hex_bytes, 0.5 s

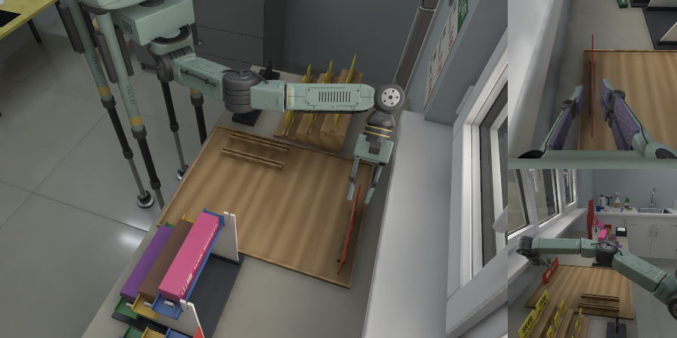R 265 771 566, -23 75 -62, -94 0 34, 28. Base. Camera 897, 0 76 64, 100 0 0

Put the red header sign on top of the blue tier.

7FC7FB843800800800C37800800800
